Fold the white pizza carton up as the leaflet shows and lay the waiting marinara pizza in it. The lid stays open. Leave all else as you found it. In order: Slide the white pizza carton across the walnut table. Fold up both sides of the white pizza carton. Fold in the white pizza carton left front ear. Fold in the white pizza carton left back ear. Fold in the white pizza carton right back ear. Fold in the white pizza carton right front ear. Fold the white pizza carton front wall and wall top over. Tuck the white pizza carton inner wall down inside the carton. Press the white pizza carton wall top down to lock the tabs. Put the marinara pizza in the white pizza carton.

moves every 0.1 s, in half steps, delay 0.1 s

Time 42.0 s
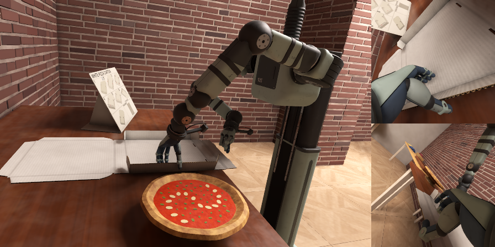C517 R549597484483588457467453418031t513509591i513569591m505536562r491533556e520546567 L498597444515597481561475425073t513505604i518421606m503418605r490416602e546488431

hold
R498512499 Li498488497
R498536499
R491542495 Lm500496501
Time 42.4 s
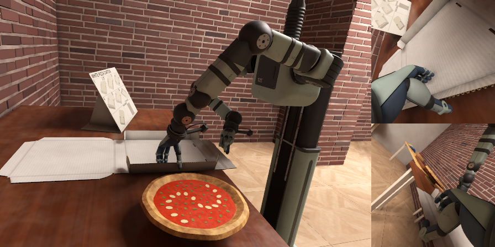C517 R549599484483588457467453418031t513509591i513569591m505536562r491533556e521546566 L498597444515597481562476425075t513505604i517417605m504418605r490416602e546488431

R473522492 Lm500496501
R466496491
R476474494 Li500496498
R488458496 Li501499499m500494501
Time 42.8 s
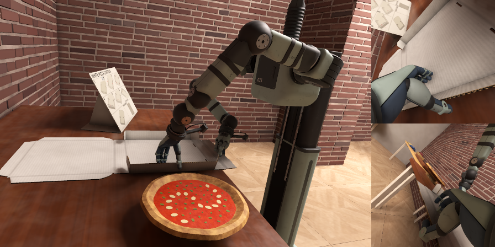C517 R544602482483588456467453418031t514509591i513569591m505536562r491533556e519544565 L497597445515597481562476425077t513505604i516411604m504419605r490416602e546488431

R487448495t498500500 Li501500499m500493501
R479446493500502500500t497501500 Li501501500
R470446493500506500500 Li501503501m499492502
R464452492502512501500t496501500 L513520498497492494500i502504502
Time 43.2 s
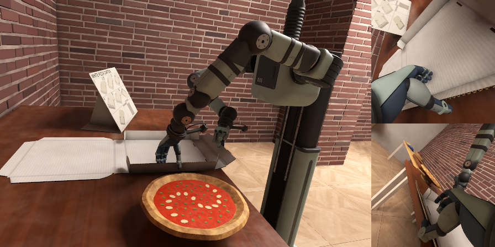C517 R541591481482588457466453418032t515508591i513569591m505536562r491533556e515537566 L497597445515597480562476425077t513505604i517411603m504419605r490416602e546488431

R460460490505516498500 L515520501497480494500i502505502
R461470488509516496500t496502499 L517520502495470493500i501505502m499490501
R462480486513514493500t496502499e477430492 L517520502496466491500
R465488488514512491500t496502499 L517520502498466492500i500504501m499490501
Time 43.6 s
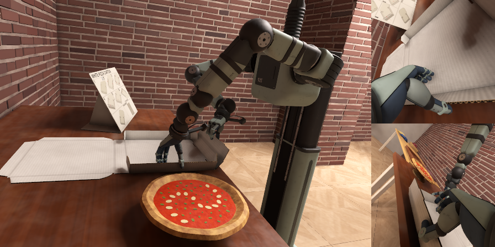C517 R534584480480590462457457421032t514508591i513569591m505536562r491533556e512529564 L498597446517597483571476434076t512505604i518414605m504419605r490416602e547486431

R470492493514512491500e483430498 L516520504497470494500
R473496495513510493500e490448497 L516520504497474494500i499503500m498490501
R476498494513508493500e496476500 L516520504498474492500t503498501i499500500
R473500495513508493500e501504503 L515520506498468492500m498491500
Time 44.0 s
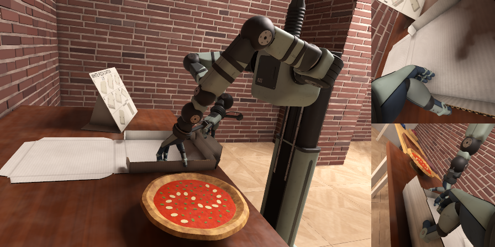C517 R528582478483595473447468421031t511509591i513569591m505536562r491533556e508515563 L500597447520597488585477453075t510506604i518419606m504416605r490416602e547485431

R466500495510510494500e503514499 L512522507498472492500t504497501i500498499
R463502496510512494500t499501500 Lt505497501i500499500m497493500
R463506493511508492500 L512520499
R462512491514504491500t499501500 Lt507497501
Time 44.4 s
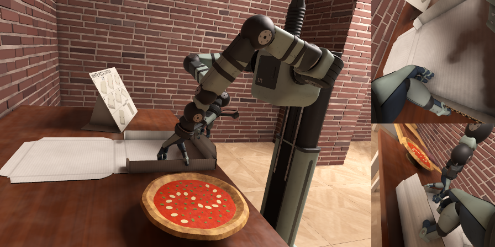C517 R522582477486597482440477423031t512509591i513569591m505536562r491533556e508516562 L500597448522597491591477465077t509506604i518417605m505415605r490416602e547484431

R460518490515500490500 Lt508497502m496494501
R463526489518500487500 Lm496495501
R467528489518500487500t495503499 Lt509497501m496496501
R473528490516500488500 Lt510495501
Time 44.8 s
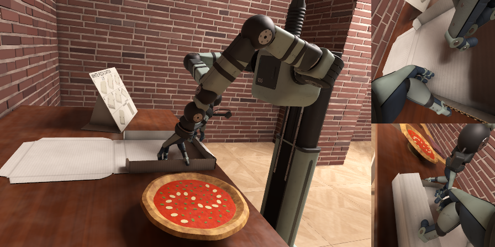C517 R515586475495600494438492422032t515508591i513569591m505536562r491533556e508514558 L500596448522597491590476465079t509507604i518417606m504414605r490416602e547484431

R480526496511500492500e501510489 L509522500t511495501m496498501
Rt495503499 L509522500498496492500
R495510502 L509498500t510496501m496498501
L511454501t510496501m496499502
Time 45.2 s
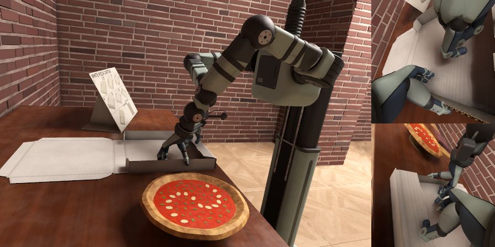C517 R513589474500600500438500422030t512510591i513569591m505536562r491533556e508514554 L501596448523597491590476465077t511505604i518417606m503413605r490416602e547484431

L505438503t508497501m499502501
L504460505m502504499
Rt500499500 L504486502t495502500m502504499
Rt501499500 Lt493503499m502503499
